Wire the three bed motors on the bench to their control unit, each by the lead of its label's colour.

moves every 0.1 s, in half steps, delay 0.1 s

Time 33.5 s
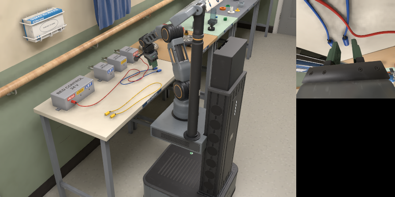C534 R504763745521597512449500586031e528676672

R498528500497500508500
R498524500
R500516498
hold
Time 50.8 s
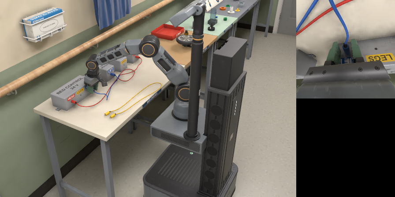C534 R411761667484598510447500415030e497684647

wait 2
R507486495
R514470490500496500500
R521456485501482508500
R524454480502464514500
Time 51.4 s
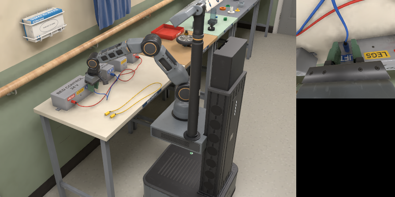C534 R413756666483598509450500413030e500682646

R530460467502454521500
R534470455502450525500
R536478447500448524500
R536486443498446524500
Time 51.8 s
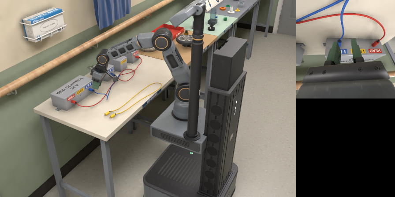C534 R420748658465594502483496401030e514674643

R537492441497446520500
R539496440497448518500
R537504439498448514500
R539510442498446510500
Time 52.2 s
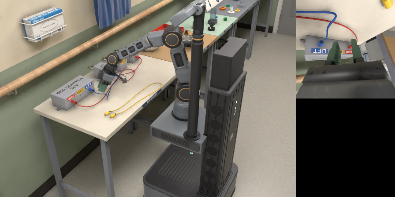C534 R428747644453587484524495403030e526669641

R540516444499446508500
R540520444501446504500
R538524446504448503500
R537524452506452499500
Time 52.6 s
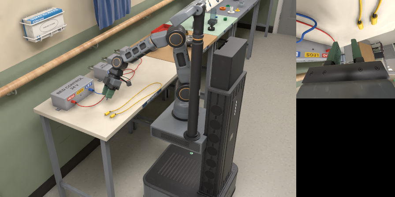C534 R437751632459585467560498420030e531668640

R528518466509464497500
R520512479509476495500
R510506490507488495500
hold
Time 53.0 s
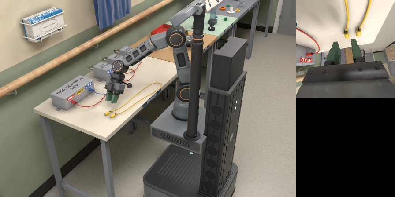C534 R442754625470588463578500437030e530668639

hold
hold
R496504497503500496500
R493512493507500495500
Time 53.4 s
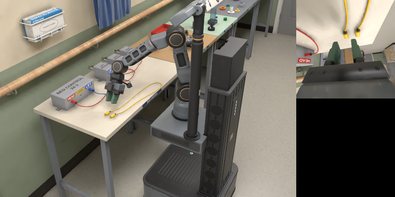C534 R442754625471589464578500437030e530668639

R488520488514500490500
R485524483519500485500
R483530481521500483500
R485532481521500483500
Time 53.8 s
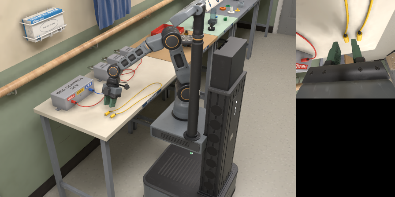C534 R439759622479594474578500438030e524669637

R492530488517500487500
R498528498512500492500
R502528502505500495500
R500526500
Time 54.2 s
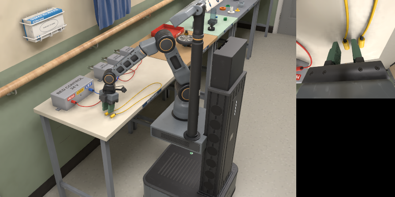C534 R438766620488598485578500438030e516672635

R500514500
hold
hold
R500500500500500500470
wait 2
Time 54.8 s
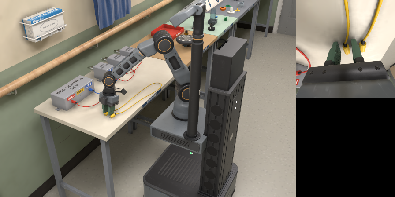C534 R438769620489598485578500438030e514673634

hold
hold
hold
hold
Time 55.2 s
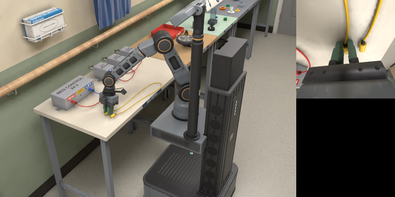C534 R438769620489598485578500438015e514673634

hold
R498486502500502500500
R495472505500508502500
R486464512495524505500
R477460516490538508500
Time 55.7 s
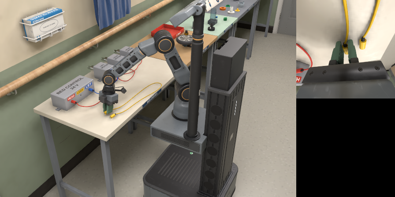C534 R437766620487598485576500436015e515673635

R468458521487546514500
R463460524486552520500
R458466529488552522500
R458476533493552519500
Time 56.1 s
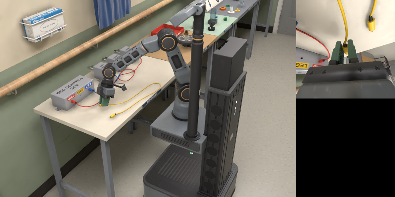C534 R431757625472595483550500414015e520671637

R453486538495552515500
R452492540498552510500
R454498541501552504500
R454502541500554498500
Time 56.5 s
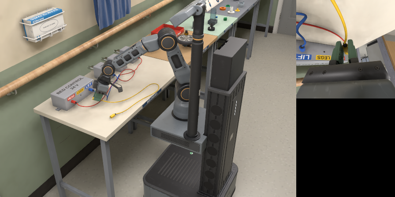C534 R421753633457590494513499401015e519671637

R457510539499554492500
R461516538498552486500
R468524531497550481500
R474528524494546479500
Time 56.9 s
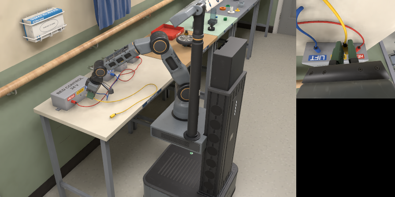C534 R411755641463592510473500404015e508676637

R481524515490534476500
R490518508486522477500
R497510504490512486500
hold
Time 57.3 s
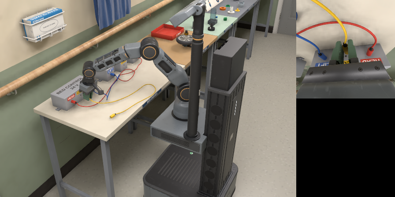C534 R407760645483598510449500414015e496685639

hold
R494500511500500500500
R488502520
R484502522500502500500
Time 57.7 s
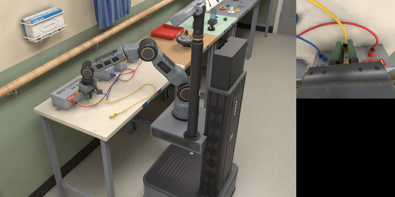C534 R407760646485599509447500415015e494686639

R483500515
R486500512
R488500510
R486500510
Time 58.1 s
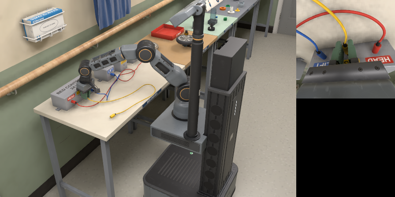C534 R403761650486599509446500416015e492688641

R484500509
R480502513502500502500
R477502516503500505500
R477502514
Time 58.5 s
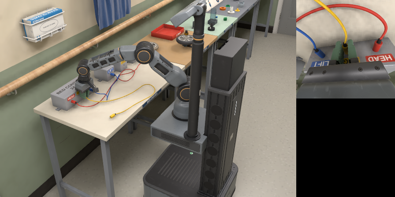C534 R402760651487599509446500416015e490691641

R486502512
R495502505501500504500
R504502501500500502500
R504502499
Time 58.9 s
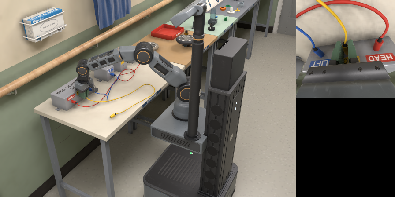C534 R401760651486599509447500415015e489691641

hold
R504502499
hold
R504502501500502498515
hold
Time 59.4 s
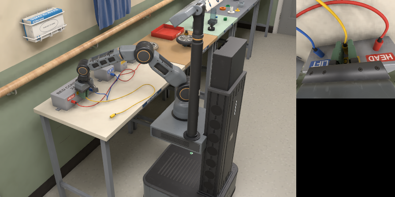C534 R401761651485599509447500415015e490690641

hold
hold
hold
R500498498500500500500
hold
